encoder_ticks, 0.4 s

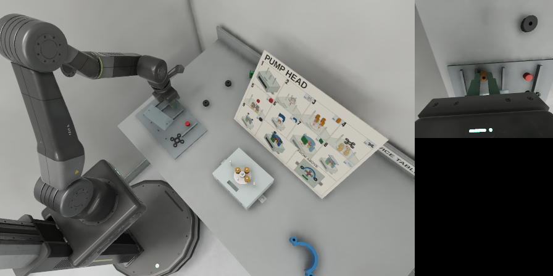R joints -21 44 96 0 40 22, 511 105 30, 0 0 -100, 0 -100 0, 17. Torso joints 487. Camera 347 -483 941, 16 37 -91, 72 -68 -15
1806,2549,3138,2044,2505,2294,17,487

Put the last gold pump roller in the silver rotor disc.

1854,2489,3149,2044,2553,2246,0,487
